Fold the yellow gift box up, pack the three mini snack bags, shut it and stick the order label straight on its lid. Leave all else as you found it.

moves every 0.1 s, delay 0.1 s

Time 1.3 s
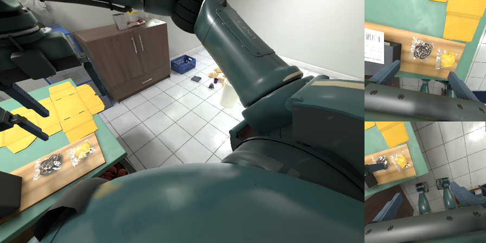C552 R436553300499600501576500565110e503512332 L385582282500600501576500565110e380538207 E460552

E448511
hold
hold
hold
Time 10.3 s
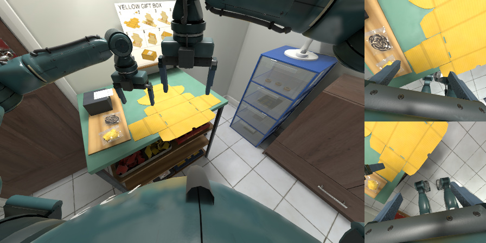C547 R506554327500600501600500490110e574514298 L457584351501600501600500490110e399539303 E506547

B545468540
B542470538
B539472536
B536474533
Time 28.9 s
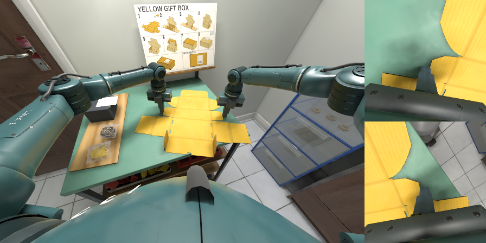C547 R558614364501600500599499489000e591536302 L476614374499600500599501489000e429551316 E506547

R489487501 L510487499e504491502
R488487501 L512488499500501499500
R488490501 L512490499500501498500
R495497501501499505500 L505497499499500495500
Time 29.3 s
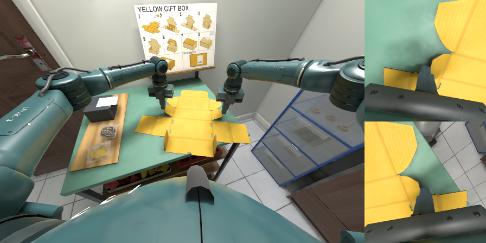C547 R555608365501600500599499489000e591534302 L478608373499600500599501489000e430548317 E506547

R503503500501499509500 L498503500499500491500
R510509499501500514500 L491509501498500486500
R513511498502500517500e528513487 L488512501498500482500
R512514498503500521500e530519484 L489514501498500478500
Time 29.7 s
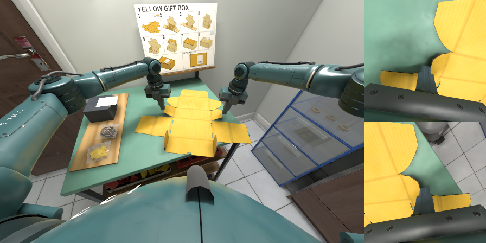C547 R557610364486599501598514489000e596536300 L477610373514599498598486489000e425550316 E506547

R507515499503500524500 L494515500497500476500
R499511501503501522500 L501511500497500479500
R492504502502501517500 L508503500498500483500
R487494502501500510500 L513495499499500490500
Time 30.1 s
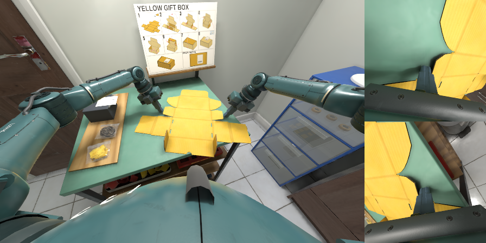C547 R558614364456589505589545490000e606545293 L475614373544590495589456490000e416558311 E506547

R484488501 L516489498
R481484501500500499500 L520484497501500501500e506488506
R479486502500500496500 L521485497501500504500e508486506
R478489503500500494500 L522489497501500506500
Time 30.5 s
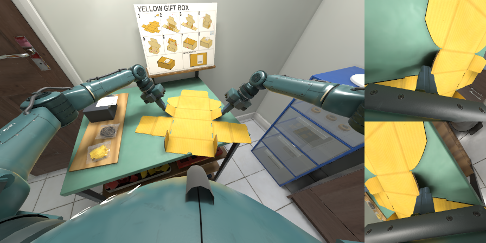C547 R552610365452588505587548490000e606546294 L482610373548588495587452490000e417559311 E506547

R476494503499500494500 L524495497500500506500
R475500503499500494500 L525500497500500506500
R475506503499500494500e477495512 L524506497501500506500
R478513502499499494500e477499512 L521512498501500506500
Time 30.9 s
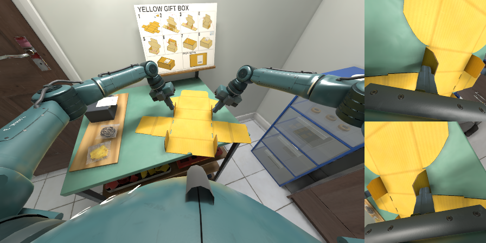C547 R542608366460592505591540490000e599542298 L492608372540592495591460490000e424555314 E506547

R482516502499500494500e479502510 L518516498501500507500
R487516501499500494500e482503508 L512516499501500506500
R492512501500500496500 L508512499501500504500
R496507500500500498500 L504507500500500502500
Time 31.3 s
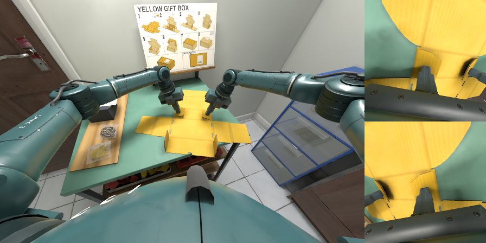C547 R535614367468595503594532490000e590542303 L499614371532595497594468489000e432556316 E506547

hold
hold
hold
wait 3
R500494500 L500494500500500500540
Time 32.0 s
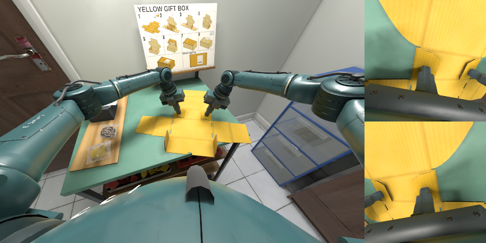C547 R535615367470595504595530490000e589542303 L499615371530595497595470490000e434556317 E506547

R503486500500500500500 L497486500500500500540
R510474499500500497500 L489474502501500503540
R514467497499500494500 L484467501501501506540
R509466491499500495500e507474495 L482466497502506508540
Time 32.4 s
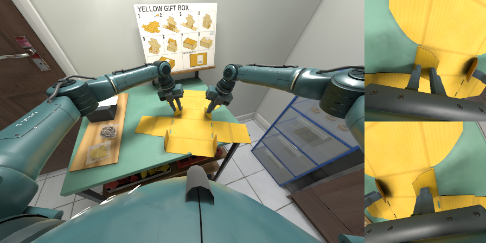C547 R537607366473596503596528490000e590539302 L496607371527596497596473489025e432553317 E506547

R499472483e510477493 L482472490502513509540
R483480474500500503500e514484491 L485479481503523510540
R469490468501500508500e514492492 L488485474504530510540
R460504472501500512500e509503496 L489488470504533509535
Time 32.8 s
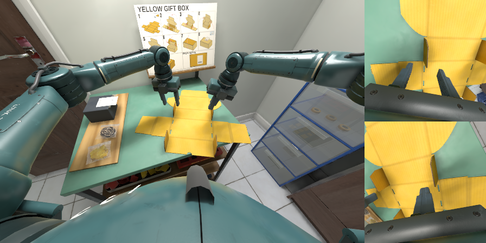C547 R534597358473596503596528489000e595530299 L489597365513599497593487465061e428545317 E506547

R456516478501500515500e504514500 L489490469504533508500
R455524483501500516500 L492495467503533506500
R456526486502500515500 L495500464502534504500e483495494
R460526490502500512500 L497504461501535502500e484498494
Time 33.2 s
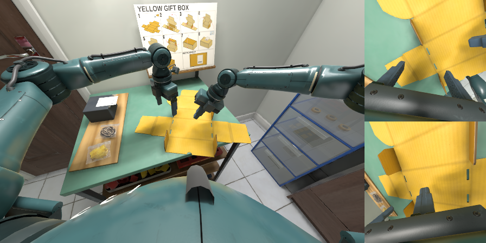C547 R516604349453588505588547490000e597534299 L486593351502600500565499424092e421541315 E506547

R466525494501500510500 L499507459500534501500e485502494
R475523499501500507500 L500510458499534500500e486504494
R483520501501500504500 L500509459499534500500
R492517500 L500507463499530500500
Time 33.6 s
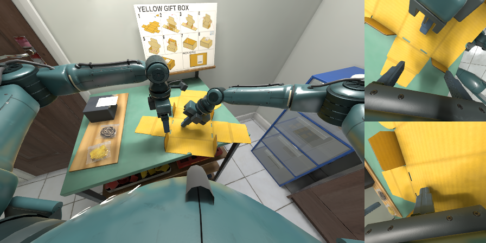C547 R502614347443582506581558491000e592544302 L485596334500600501519501402092e414541312 E506547

R497514499 L500506469499524500500
R500517499 L500505482499515500500
R500518499
R500518499 L500501501499501500500
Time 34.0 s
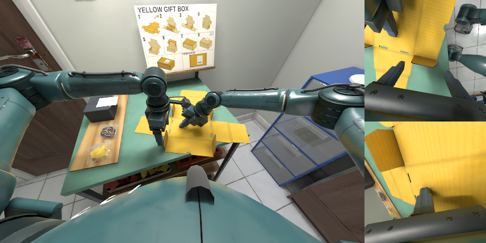C547 R501616348441580508580560492000e591547303 L485599323500600501489501401092e411543311 E506547

hold
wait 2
L499501502
L499501503
hold
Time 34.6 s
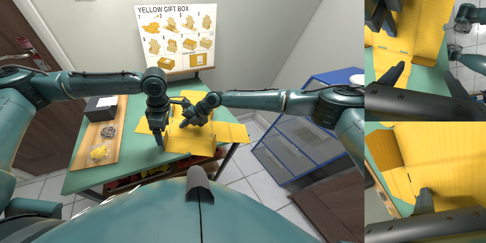C547 R501616348441580507580560492000e591548303 L485599323500600500489500401092e411543311 E506547

hold
L500501502
hold
L500503502
L500511502
L501520502
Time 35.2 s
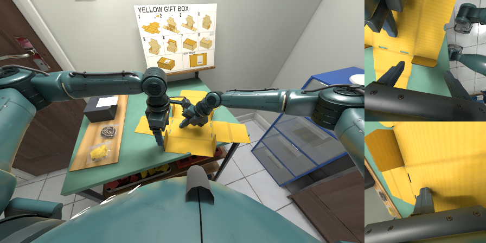C547 R501616348441580507580560492000e591548303 L485599324500600500489501401092e411543311 E506547

L501527503
L501529504
L501521508
L501510512
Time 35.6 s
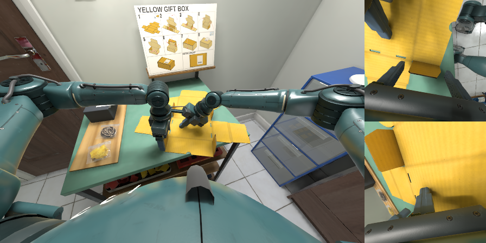C547 R501616348441580507580560492000e591548303 L486610325500600500489500401092e412548311 E506547

L501500515
L501494515
L501489518
L502488519
